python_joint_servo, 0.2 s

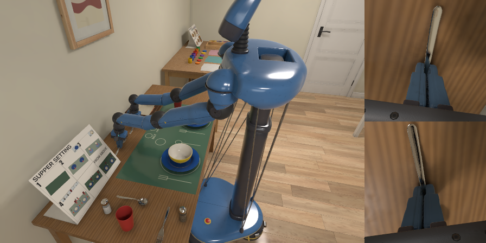R joints -3 52 33 1 -77 86, 733 -178 778, 14 2 -99, 98 11 14, 6. L joints -14 56 25 -3 -74 -69, 722 66 777, 14 2 -99, 98 10 14, 7. Torso joints 591. Base. Camera 35 1026 1719, 21 -80 -56, -97 -25 -1
right.servo_j([-0.054, 0.916, 0.570, 0.010, -1.347, 1.508])
right.gripper.move(0.006)
left.servo_j([-0.247, 0.983, 0.432, -0.056, -1.287, -1.206])
left.gripper.move(0.007)
torso.move(0.591)
base.move(0.000, 0.000, 0.000)

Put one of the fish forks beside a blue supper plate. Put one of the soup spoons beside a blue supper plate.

right.servo_j([-0.055, 0.916, 0.564, 0.010, -1.341, 1.508])
right.gripper.move(0.000)
left.servo_j([-0.247, 0.985, 0.422, -0.056, -1.280, -1.205])
left.gripper.move(0.000)
torso.move(0.599)
